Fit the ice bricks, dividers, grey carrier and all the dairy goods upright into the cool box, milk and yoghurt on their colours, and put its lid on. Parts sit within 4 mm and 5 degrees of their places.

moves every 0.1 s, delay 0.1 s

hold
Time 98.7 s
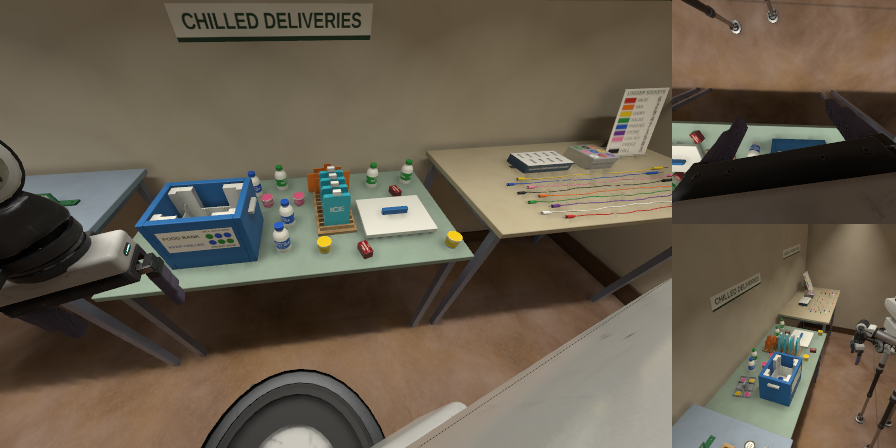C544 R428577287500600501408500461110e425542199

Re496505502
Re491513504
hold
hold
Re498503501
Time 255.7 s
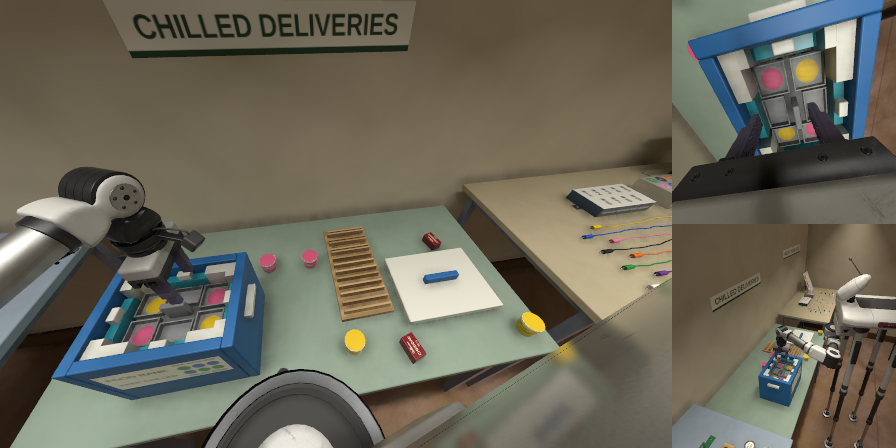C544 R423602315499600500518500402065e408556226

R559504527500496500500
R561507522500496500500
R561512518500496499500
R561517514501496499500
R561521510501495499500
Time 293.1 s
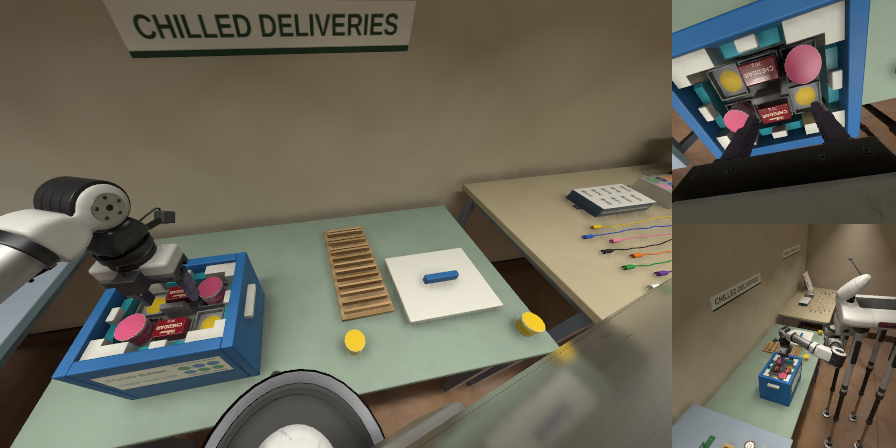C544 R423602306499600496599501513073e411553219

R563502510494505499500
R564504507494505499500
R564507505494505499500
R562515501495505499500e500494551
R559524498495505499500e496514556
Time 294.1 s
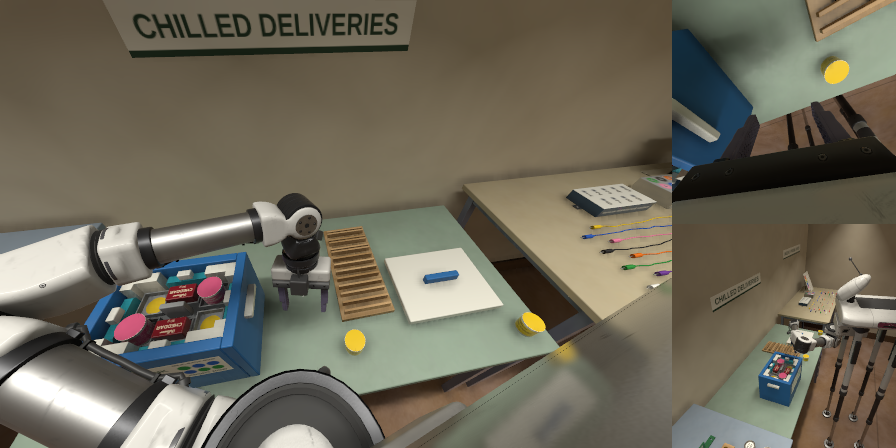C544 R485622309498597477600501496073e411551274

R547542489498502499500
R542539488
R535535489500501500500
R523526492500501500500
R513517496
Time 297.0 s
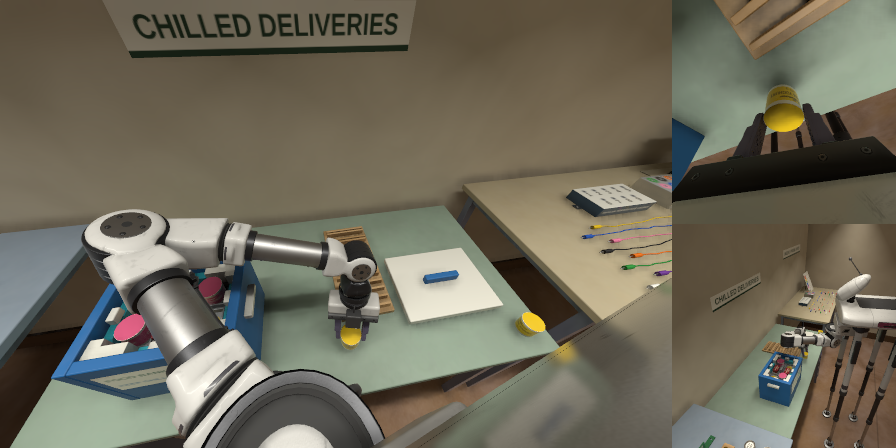C544 R508643304498596473600500493051e425562304

R456453510500497500500e471476443
R453453509500496500500e475480440
R452453507500495500500
R452454505499495500500
R451454503499495501500
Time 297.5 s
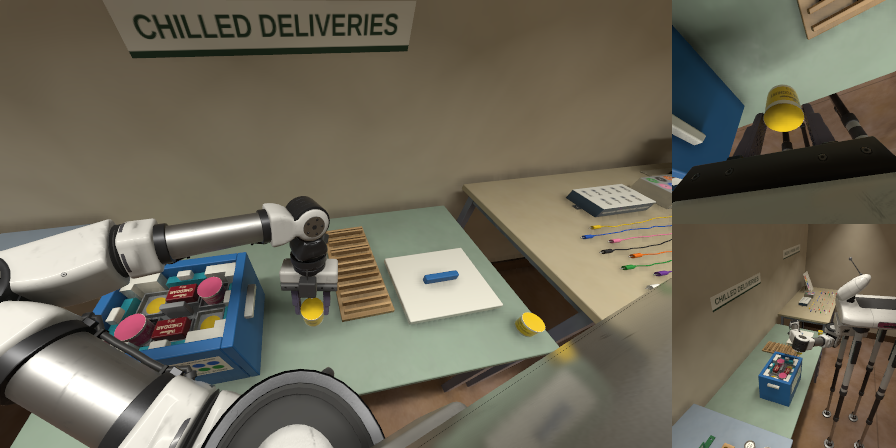C544 R484619308500597474600500500051e411550275

R450455501500494501500
R449456500500494501500
R445463497500494500500
R441473494499494500500
R438484490499494501500
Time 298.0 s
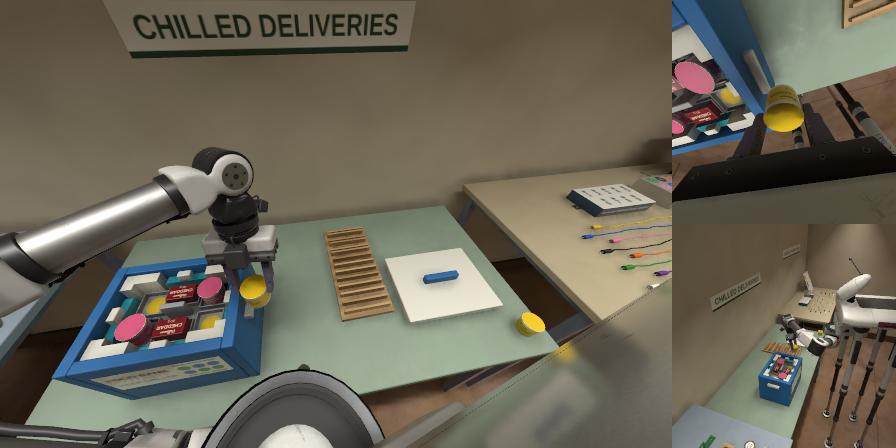C544 R457597307503597474599500510051e409545247

R439493488500495501500e505498460
R449503488500496500500e506497467
R461512489
R478524494
R492533498
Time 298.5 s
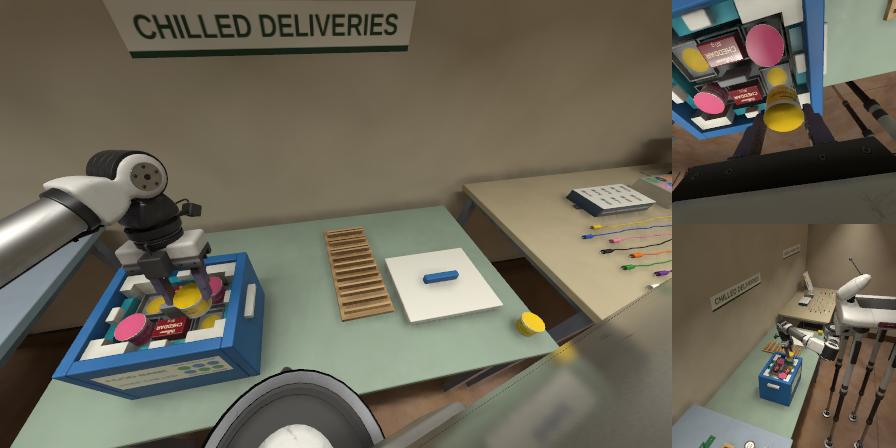C544 R431597302505597474598500517051e410547229

R499530500
R500521500500500501500
R500511500
R500505500
hold
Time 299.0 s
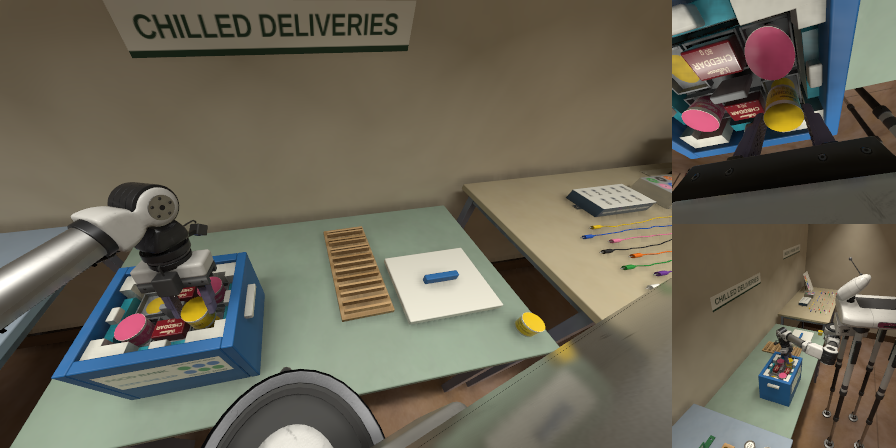C544 R430609302504597474599501517051e408552228

hold
hold
R501507500
R501514500
R501516500500500499500
R501513501
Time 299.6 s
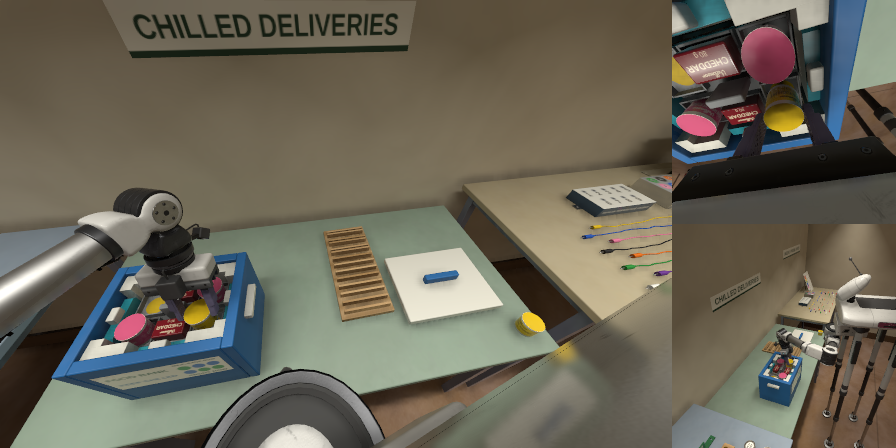C544 R430612302504597474598501517051e408554228

R500508500
R500504500500500500508
R500501500
R500499500
hold
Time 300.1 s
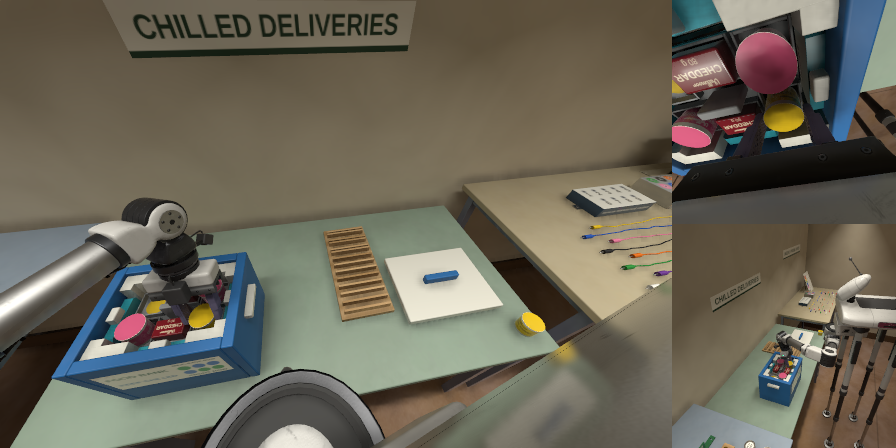C544 R431616302505596474598500517051e407556229

hold
hold
hold
hold
R500490500
R500480500500500500514
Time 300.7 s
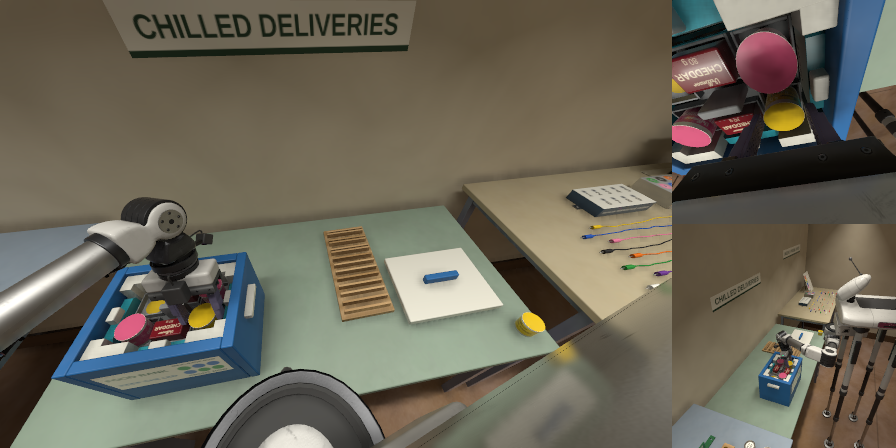C544 R431615302505596474598500517059e407556228

R502473502
R505473506
R514479517
R525487528500500500500
R537495537501500501500
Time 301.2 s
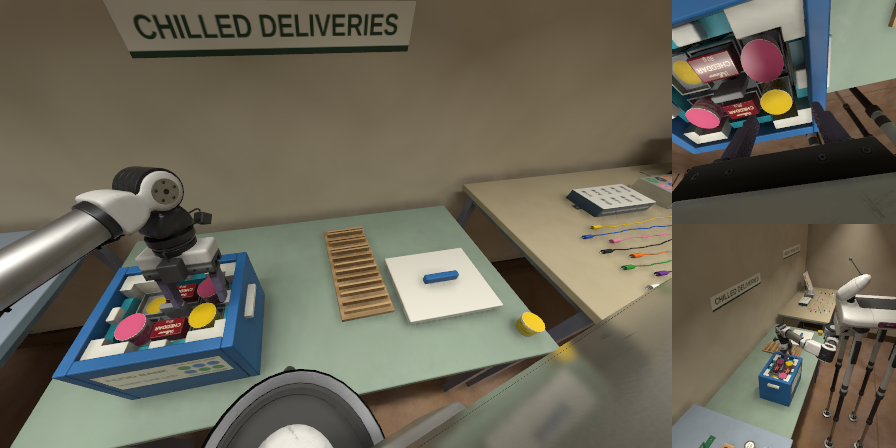C544 R435603307505597474598500517073e408550232

R545501541
R549504542501500500500
R551506540502500500500
R554509536
R555511533503500500500
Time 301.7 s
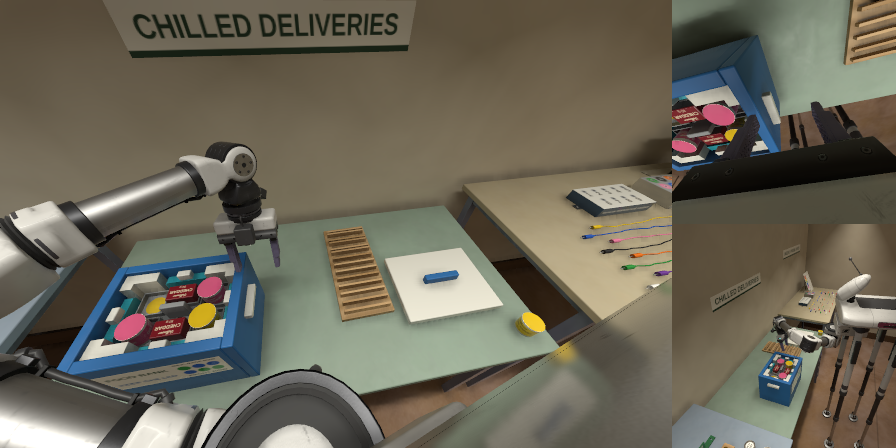C544 R460604327504597476598501517073e410545261

R557513531503500500500
R558514528504499500500e518513554
R559515525504499500500e520521554
R559515522504500500500e525516551
R560515519503500501500e532507549
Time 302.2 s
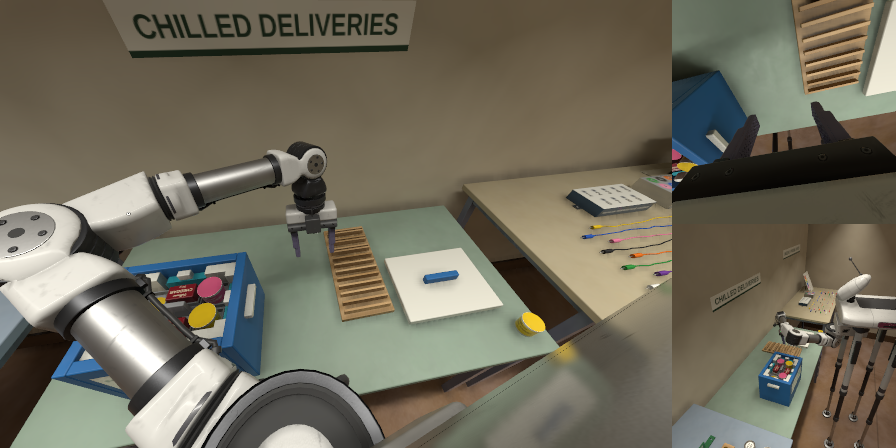C544 R490611342503598481598500518073e419549290

R561514517503500501500
R562515513503500500500
R562515511504500500500
R563514508504500500500
R563514505504500500500
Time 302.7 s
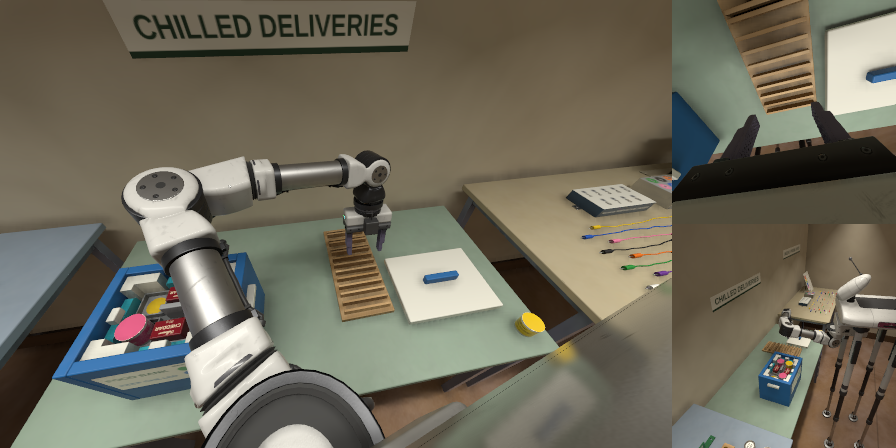C544 R523619350502599486598501518073e439551315

R563515503503500500500
R563514500503500500500
R563514497503500500500
R563515494504500500500
R562515491504500500500
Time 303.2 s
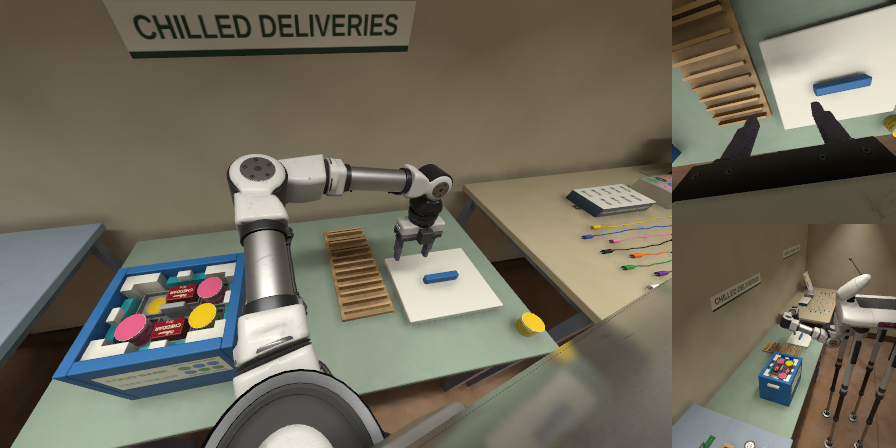C544 R557627350501600491598501518073e467554330

R561514488503500500500
R561514486503500500500
R561514483503500500500
R560514481503500500500
R559514478503500500500
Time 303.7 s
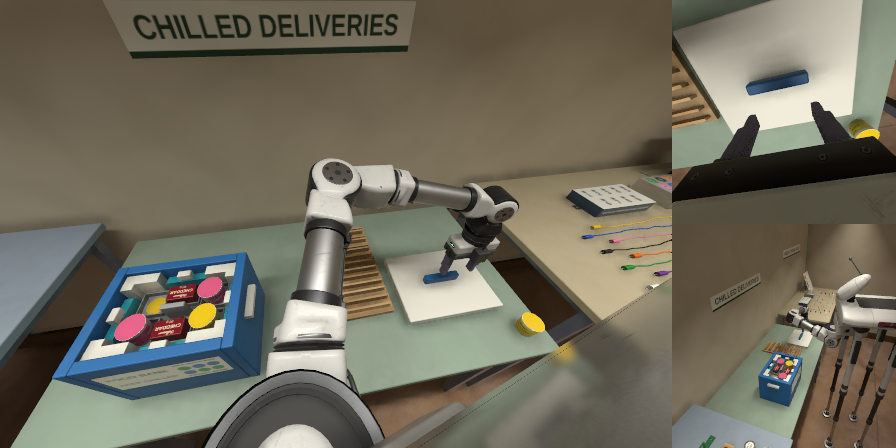C544 R589634343500600496598501518073e498559335

R558514475503500500500
R556514473503500500500
R555514470
R553515468
R548515469501500499500
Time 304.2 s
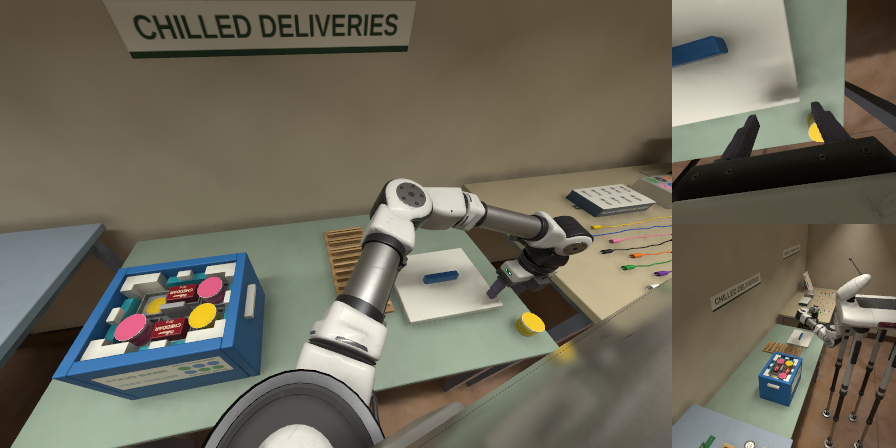C544 R620642328499600499598501518073e528565329

R540515472
R527513480501500500500
R514512489
R506507496
R502503499
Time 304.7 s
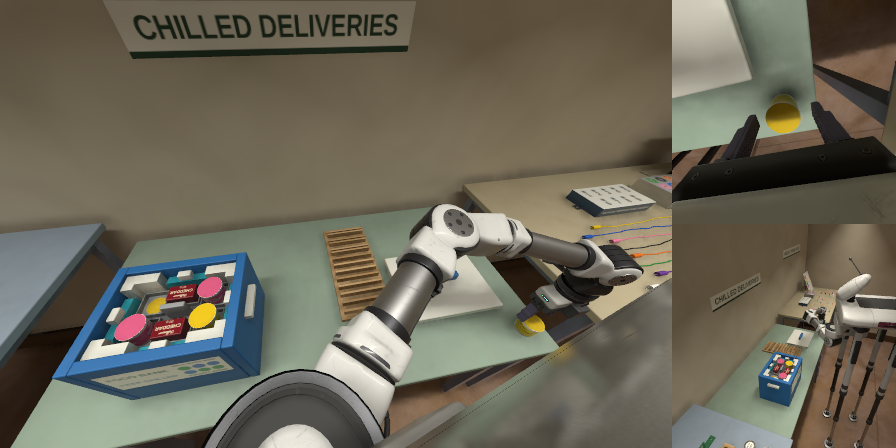C544 R635649317499600500598501518073e547572320

hold
R500501500
hold
R500500500
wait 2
R498503495
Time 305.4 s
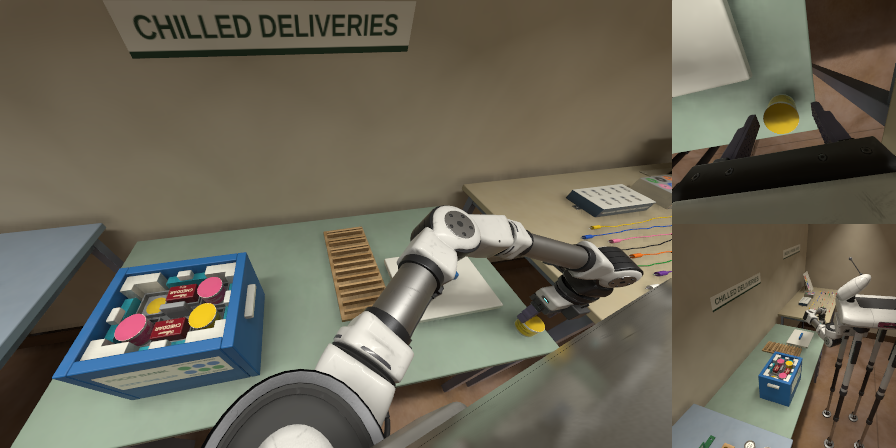C544 R636649317500600500598500518073e547572319

R496507491
R497510492
R499510496500500499477
R500507499
hold
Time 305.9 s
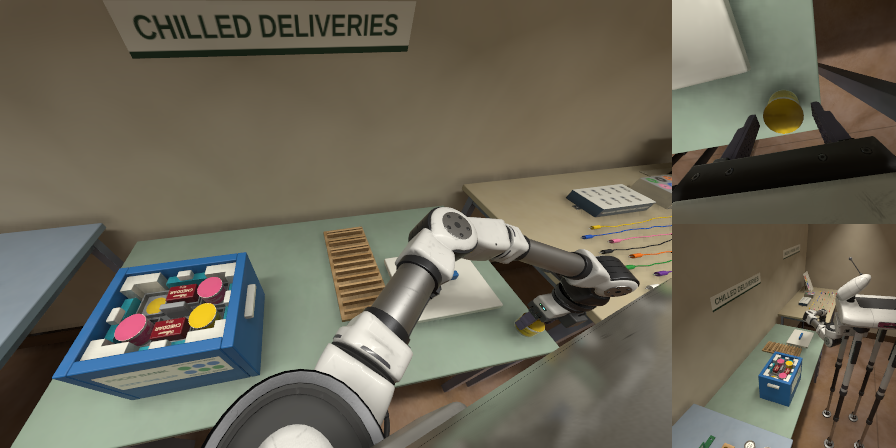C544 R634653314500600500598500519073e546573320

hold
R500500499
R500500499500500500496
hold
hold
hold
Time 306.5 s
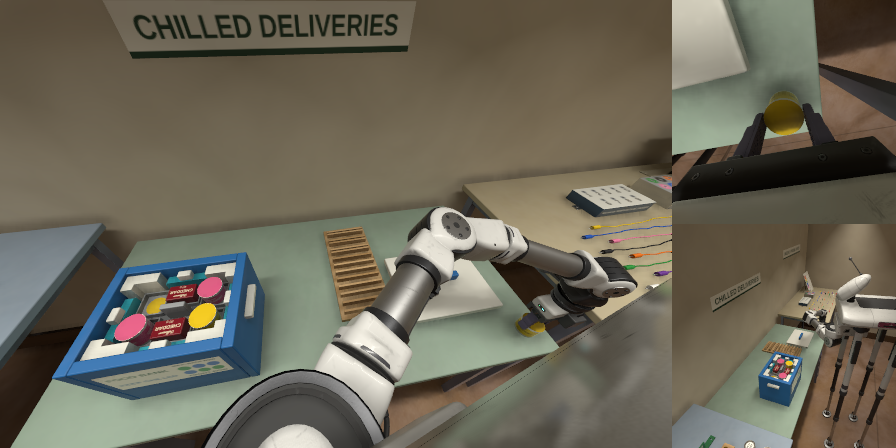C544 R634654314500600500598500519051e546574320

R498491501500500500496
R494481502500500500508
R482471505
R467467508
R454467511
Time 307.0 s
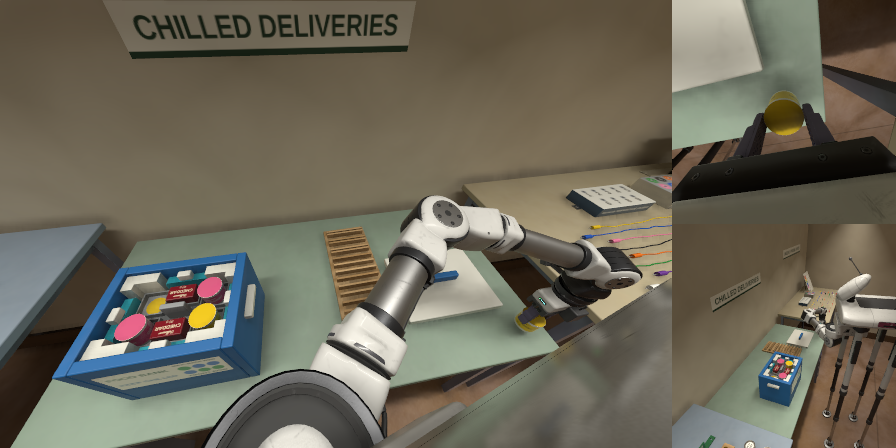C544 R629645315501600501598499518051e542569322

R446471511
R442475512
R440478512
R438481511
R437483509e438486506
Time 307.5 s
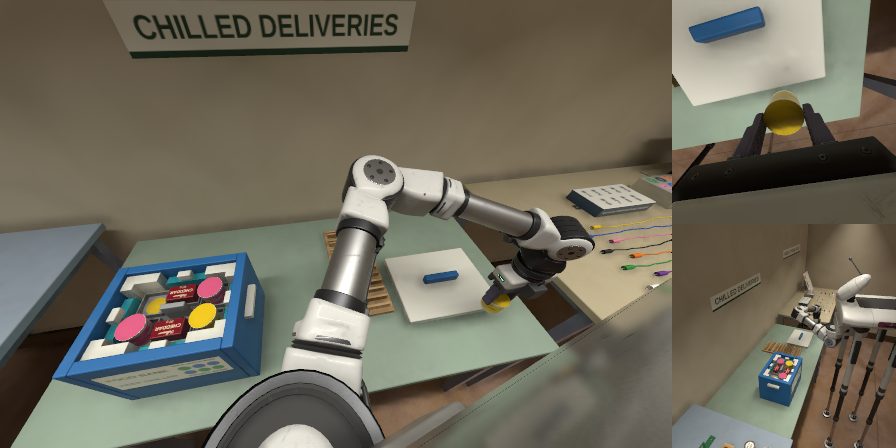C544 R600631321501600501598499518051e514555332

R437484508
R437484508
R438484507499500501500e435498495
R438484507e434508493
R437485506
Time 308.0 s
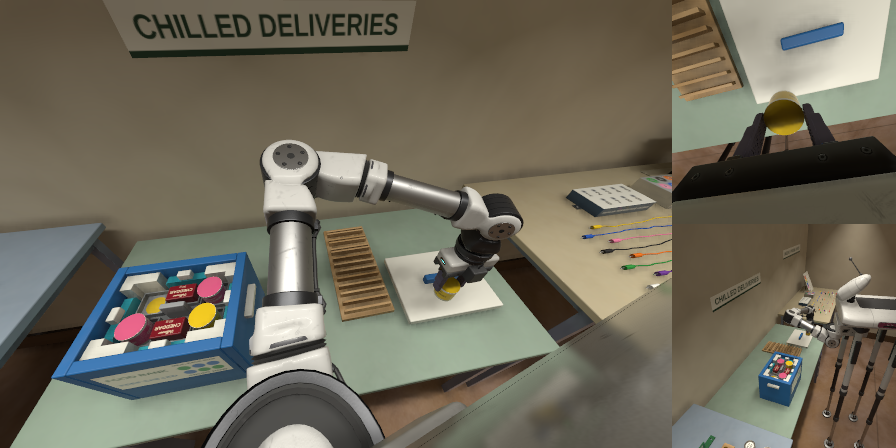C544 R567622325500600501598499518051e481549332

R437484505
R437484503
R437484503
R437484503e439501461
R437484501
